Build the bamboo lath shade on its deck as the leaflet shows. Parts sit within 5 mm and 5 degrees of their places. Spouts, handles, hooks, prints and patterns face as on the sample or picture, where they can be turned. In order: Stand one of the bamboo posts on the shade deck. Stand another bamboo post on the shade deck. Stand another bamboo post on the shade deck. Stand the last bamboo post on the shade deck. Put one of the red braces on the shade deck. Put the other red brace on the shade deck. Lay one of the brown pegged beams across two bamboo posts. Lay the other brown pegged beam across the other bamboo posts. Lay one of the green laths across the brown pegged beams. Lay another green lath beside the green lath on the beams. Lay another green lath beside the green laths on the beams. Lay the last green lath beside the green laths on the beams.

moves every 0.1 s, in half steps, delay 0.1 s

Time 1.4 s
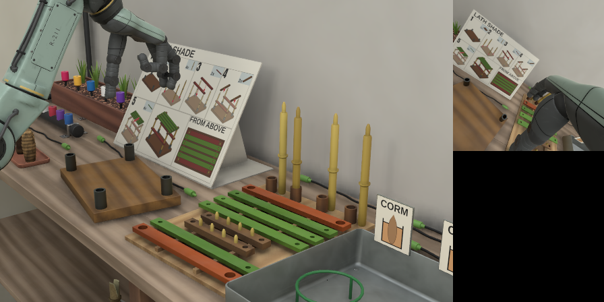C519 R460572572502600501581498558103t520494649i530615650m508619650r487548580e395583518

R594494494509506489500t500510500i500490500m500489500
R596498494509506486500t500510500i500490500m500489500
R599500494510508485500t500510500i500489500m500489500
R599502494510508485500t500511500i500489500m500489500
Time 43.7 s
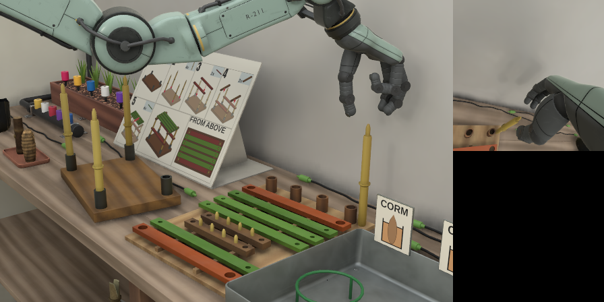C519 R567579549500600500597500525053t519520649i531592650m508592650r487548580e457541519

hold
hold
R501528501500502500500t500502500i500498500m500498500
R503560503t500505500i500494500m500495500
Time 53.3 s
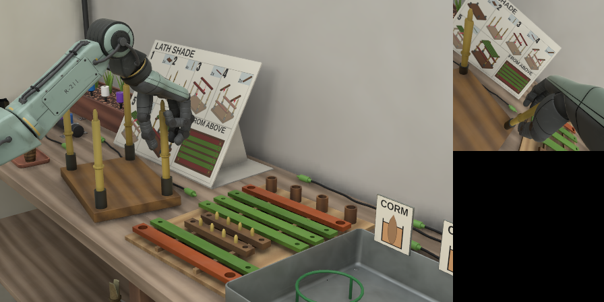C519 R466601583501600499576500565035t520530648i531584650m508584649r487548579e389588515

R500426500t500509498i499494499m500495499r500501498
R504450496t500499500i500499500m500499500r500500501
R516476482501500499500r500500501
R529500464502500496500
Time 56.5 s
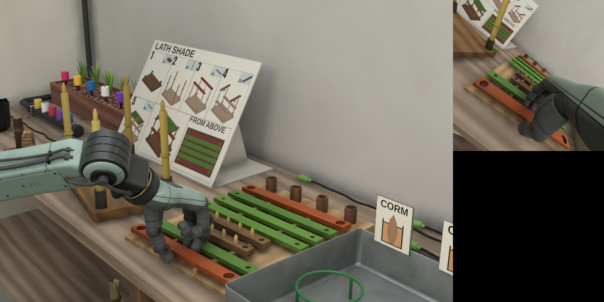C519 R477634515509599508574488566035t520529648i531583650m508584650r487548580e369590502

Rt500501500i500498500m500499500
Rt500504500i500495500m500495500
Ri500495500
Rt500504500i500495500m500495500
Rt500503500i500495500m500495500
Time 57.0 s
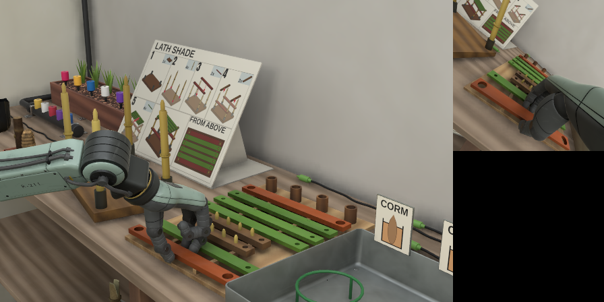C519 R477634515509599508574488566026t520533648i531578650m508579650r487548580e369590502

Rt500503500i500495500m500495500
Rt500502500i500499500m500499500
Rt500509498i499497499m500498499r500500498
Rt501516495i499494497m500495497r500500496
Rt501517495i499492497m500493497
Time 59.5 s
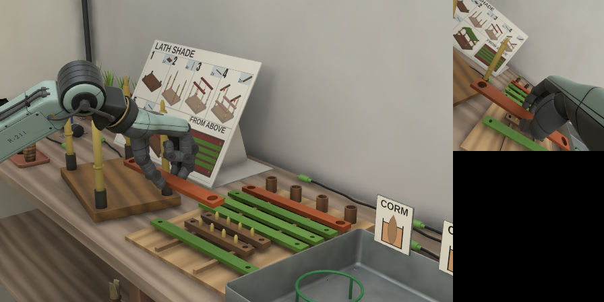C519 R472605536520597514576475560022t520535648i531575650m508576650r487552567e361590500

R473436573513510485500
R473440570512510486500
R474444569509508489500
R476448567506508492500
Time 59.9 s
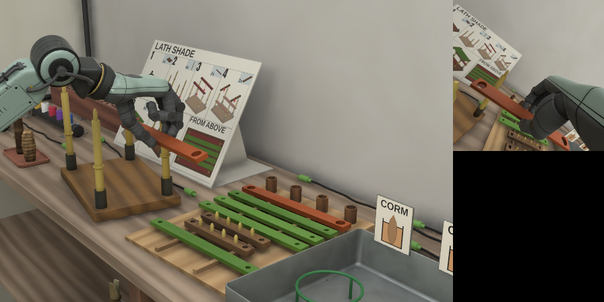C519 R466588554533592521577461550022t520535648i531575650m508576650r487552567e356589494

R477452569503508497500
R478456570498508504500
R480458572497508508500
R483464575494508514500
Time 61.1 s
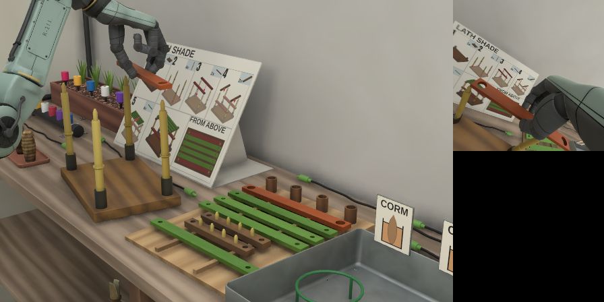C519 R454571605513599505590486541022t520535648i531575650m508576650r487552567e392582536

R497506520
R498500504
hold
hold
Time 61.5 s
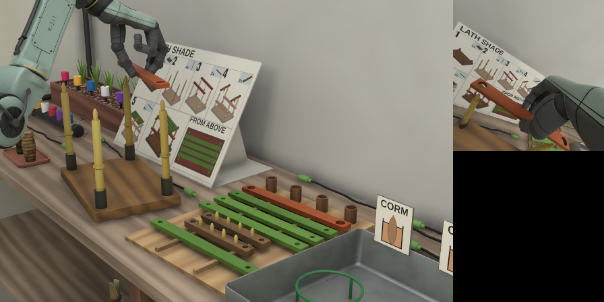C519 R453572612511599504591488540022t520535648i531575650m508576650r487552567e392580540

R501520499
R500536497499498501500
R500540497
R501538499
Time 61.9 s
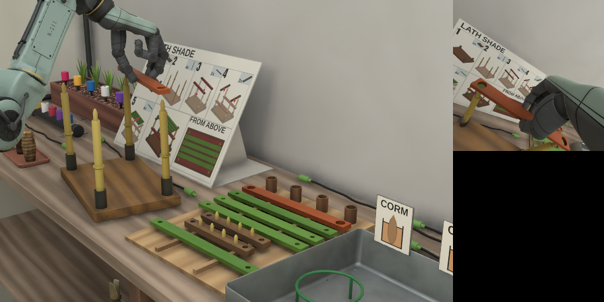C519 R453577611511599503590489541022t520535648i531575650m508576650r487552567e391582536

R501534499
R500528500
R499524499
R500518500
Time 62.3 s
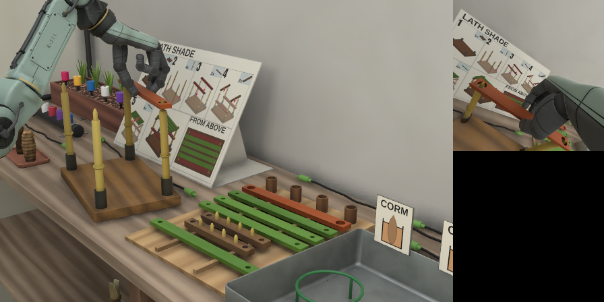C519 R453585611510599503590489541022t520535648i531575650m508576650r487552567e388584532

R500508500
hold
hold
R500522500
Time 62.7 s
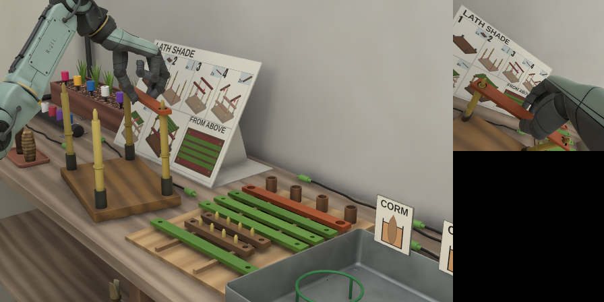C519 R453586611510599504590489541022t520535648i531575650m508576650r487552567e388584532

R500544500
R499558499
R500562500501498501500
R500564500
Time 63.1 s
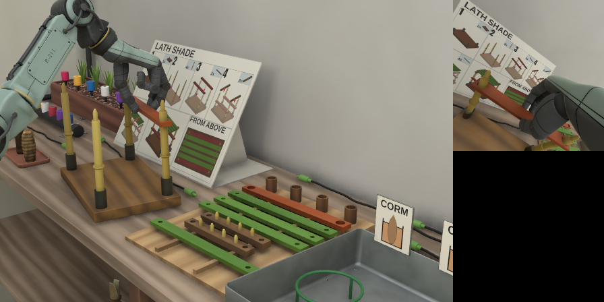C519 R453594611510599503590489541022t520535648i531575650m508576650r487552567e386585528

R500558500
R499544499
R499530499
R500516500
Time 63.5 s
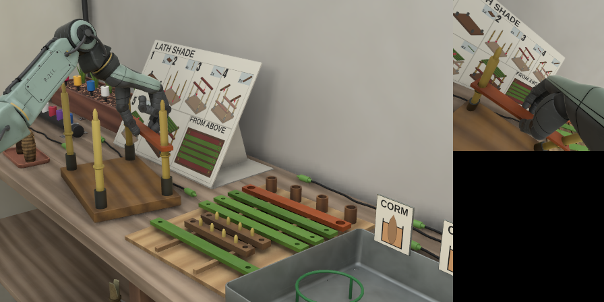C519 R453608611510599504590490542022t520535648i531575650m508576650r487552567e383587522

R500504500
hold
hold
Rt501513497i499493498m500494498
Rt500504499i500498499m500498499
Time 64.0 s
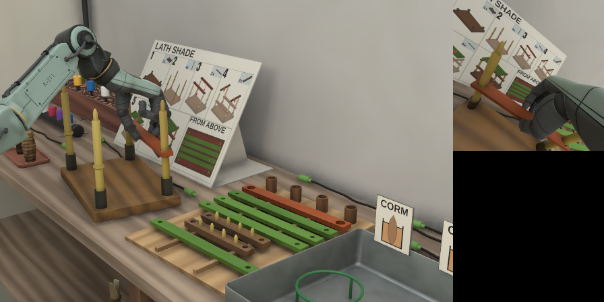C519 R453609611510599504590489542022t520535648i531575650m508576650r487552567e383587522

Rt500499500i500501500m500501500
hold
Ri500501500m500501500
Rt500499500i500501500m500501500
Rt500497500i500503500m500503500
Rt500495500i500504500m500504500
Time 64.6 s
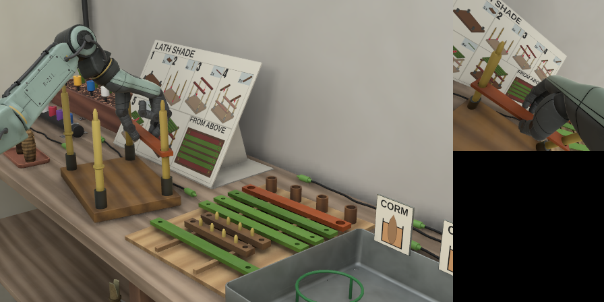C519 R453609611510599504590489542028t520532648i531578650m508579650r487552567e383587522

Rt500497500i500504500m500504500r500499502
Rt500499500i500503500r500498506
hold
Rm500501500r500499506
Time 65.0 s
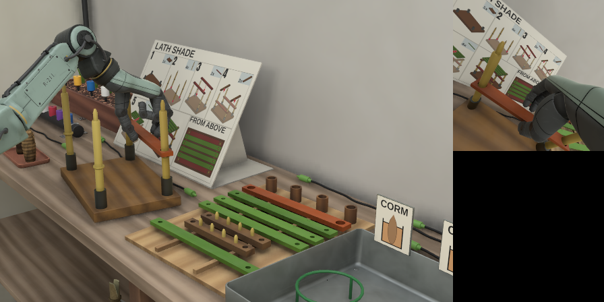C519 R453609611510599504590489542035t520529648i531583650m508583650r487550572e383587522

Rr500499506
Rr500499506
Rr500499504
R500496500
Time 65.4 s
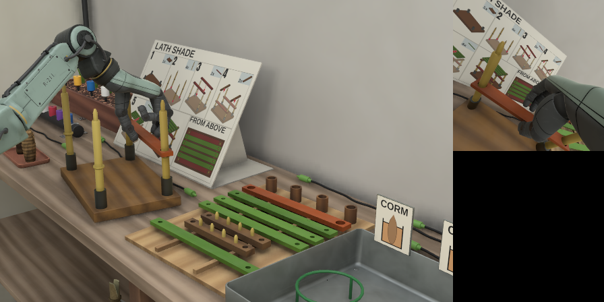C519 R453609611510599504590489542035t520529648i531583650m508583650r487549579e383587522

R500478500
R503460500
R520462495500498497500
R538474488
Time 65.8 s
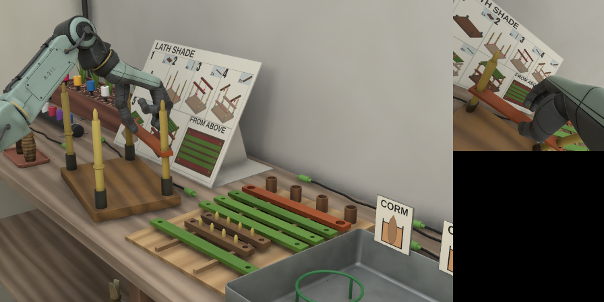C519 R455603611511599504590489543035t520529648i531583650m508583650r487549580e385587524

R564484480502496496500
R586490471504496493500
R596496464506494492500
R597498460504492490500
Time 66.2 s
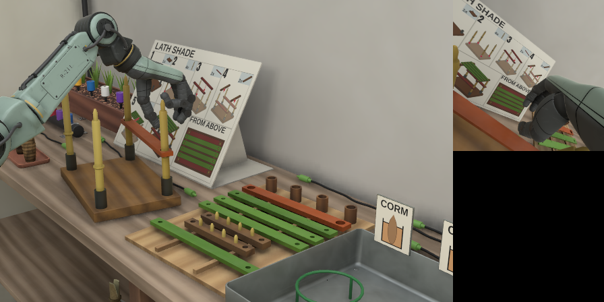C519 R472600605514599507588484545035t520529648i531583650m508583650r487549580e390586524

R596502456506492489500
R593506453506490489500
R592508449506488492500
R592512446503488494500
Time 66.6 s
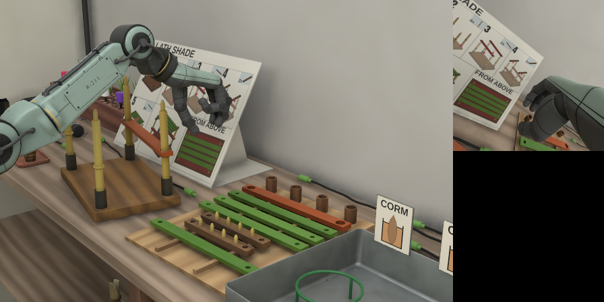C519 R490601597520597511583477551035t520529648i531583650m508583650r487549580e394586521

R589518443501488499500
R585522441499488501500
R582528438496490504500
R579536438496490507500
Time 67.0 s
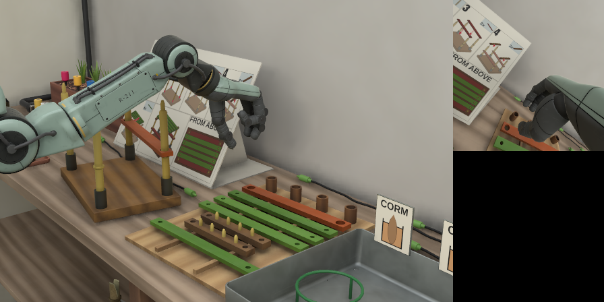C519 R512606582517598513578478559035t520529648i531583650m508583650r487549580e407582518

R572548442496492507500
R568558447494494506500
R562564455494494506500
R559564466494496506500
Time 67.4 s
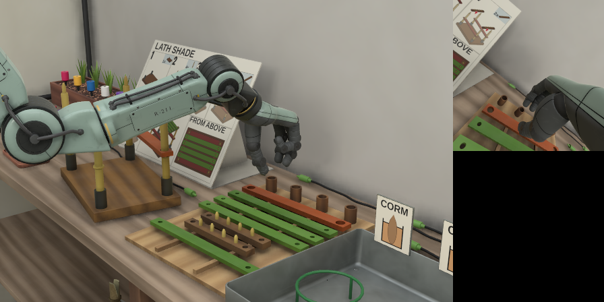C519 R527618570511599510575485565035t520529648i531583650m508583650r487549580e420577516

R547552477
R533536485497498500500
R516518493
hold
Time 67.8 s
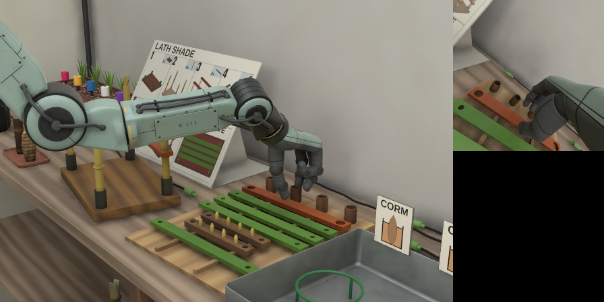C519 R535627566509599508574488566035t520529648i531583650m508583650r487549580e427572516

hold
hold
hold
R500512500
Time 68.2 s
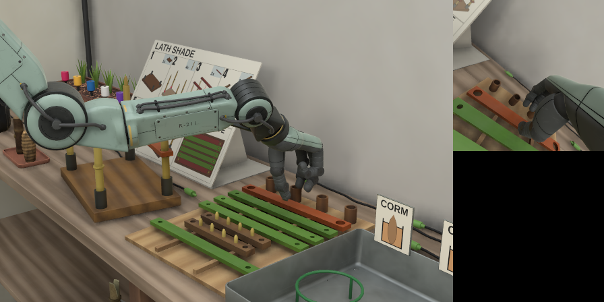C519 R535627566509599508574488566035t520529648i531583650m508583650r487549580e427572516

R500522500
R501524501
R503522503
R506522506
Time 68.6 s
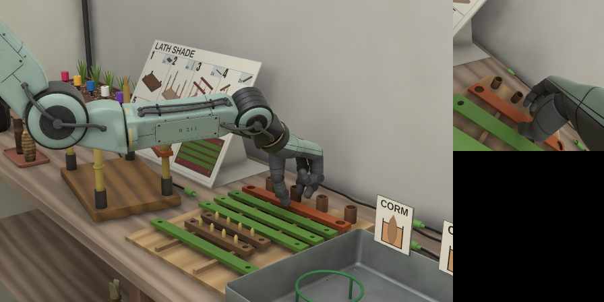C519 R535631567509599508574488566035t520529648i531583650m508583650r487549580e428572516

R506520506
R504512504500502500500
hold
hold
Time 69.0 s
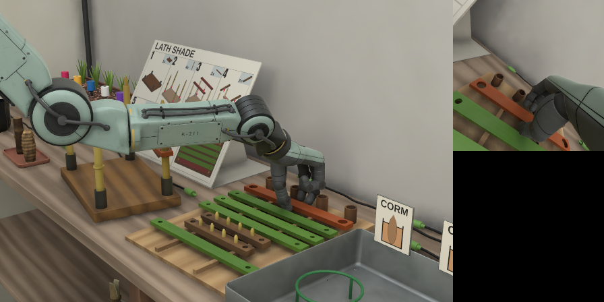C519 R536635568509599508575488566035t520529648i531583650m508583650r487549580e429571517

hold
Rt500503500i500497500m500496500
Rt500504500i500495500m500495500
Rm500495500
Rt500504500i500495500m500495500
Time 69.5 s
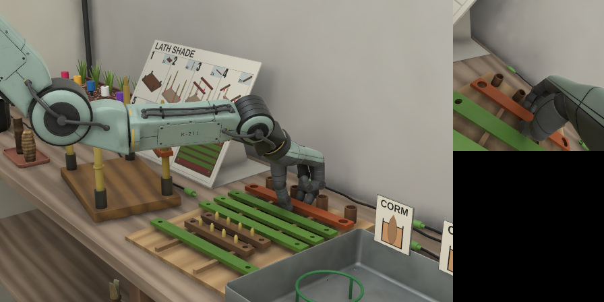C519 R536635568509599508575488566027t520532648i531579650m508579650r487549580e429571517

Ri500495500m500495500
Rt500499500i500495500m500499500
Rt500504499i499499499m500498499
Rt501511498i499497499m500496498r500500497
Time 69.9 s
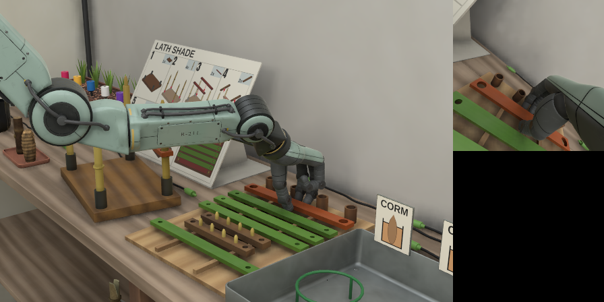C519 R536635568509599508575488566025t520532649i531575650m508576650r487549580e429571517

Rt501518495i499494498m500493497r500500496
Rt501518495i499493498m500492497
Ri499491497m499491496r500500497
Rr500500497
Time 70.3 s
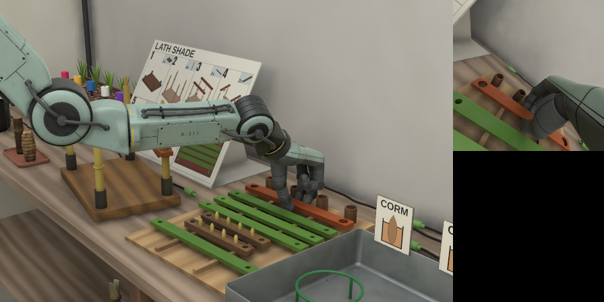C519 R536635568509599508575488566022t520535648i531576650m508576650r487549575e429571517

Rm499491497r500500497
Rt501517495r500501497
Rr500501497
R500498500
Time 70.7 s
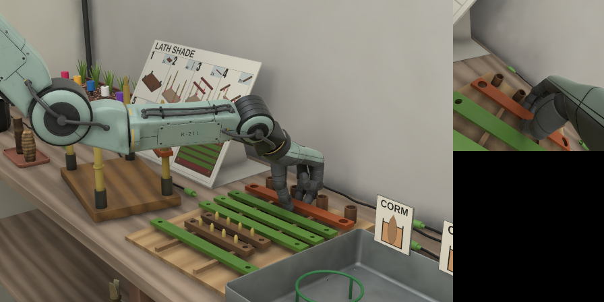C519 R536635568509599508575488566022t520534648i531575650m508575650r487550571e429571517

R500494500r500501497
R500490500
R500490500
R499484501r499501499
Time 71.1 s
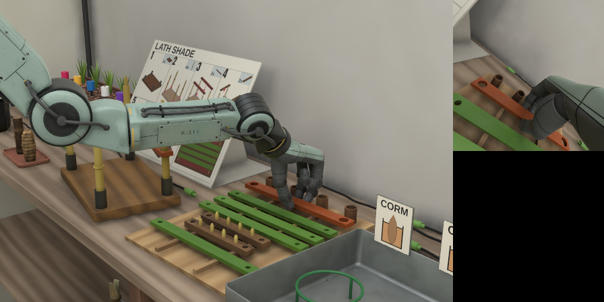C519 R536633568509599508575488565022t520534648i531575650m508575650r487551569e429571517

R494470503
R480458508501500499500
R459448514504502496500
R444442520507502493500
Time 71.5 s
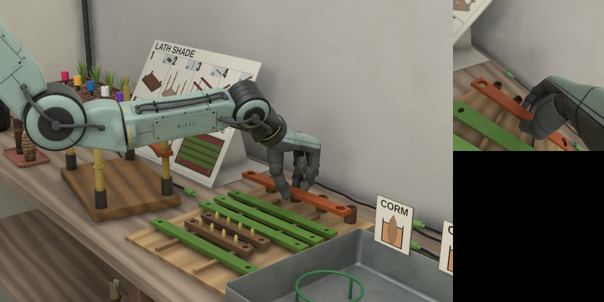C519 R533626569510599509575486565022t520534648i531575650m508575650r486551568e426573517

R436438525509504489500
R431438529510504488500
R427438533513504485500
R424438539515506483500
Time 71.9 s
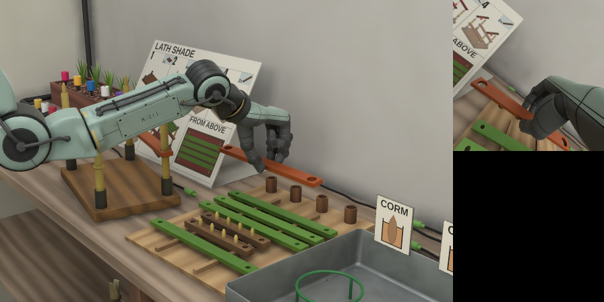C519 R517611576522596517575473561022t520534648i531575650m508575650r486551568e407583514

R421440545513508485500
R420440549512510486500
R422444555506510492500
R425448560500510500500
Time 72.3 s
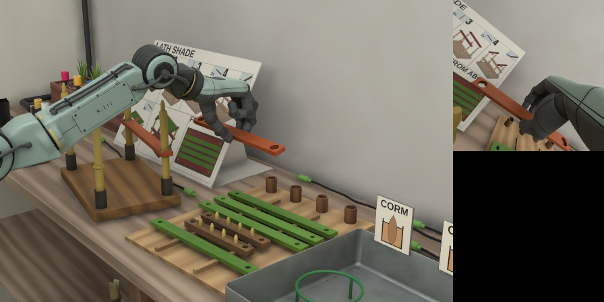C519 R500597587533592522575461553022t520534648i531575650m508575650r486551568e392587513

R430452566496512510500
R434454573493510515500
R437456579488508520500
R440456582487508521500
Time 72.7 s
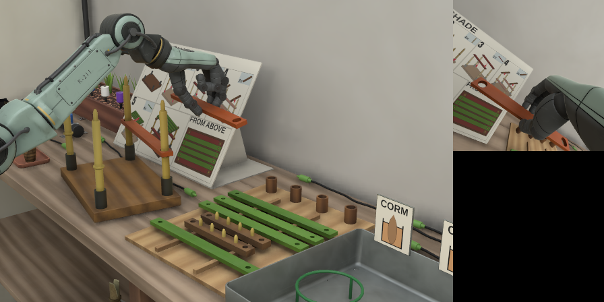C519 R485587602525596514583471548022t520534648i531575650m508575650r486551568e394585523

R441456581488508520500
R440452579491506517500
R439450572494504514500
R440452562494504511500
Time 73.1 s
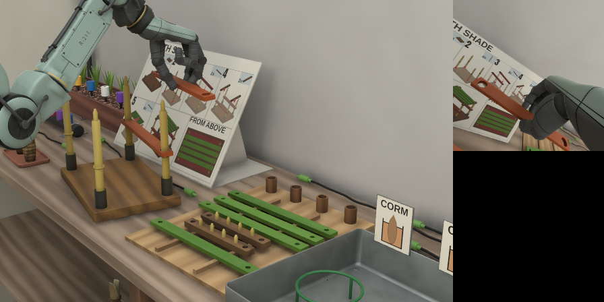C519 R471577618514599506588484545022t520534648i531575650m508575650r486551568e399578541

R449468545497502508500
R461486532498500504500
R480496516500500503500
hold
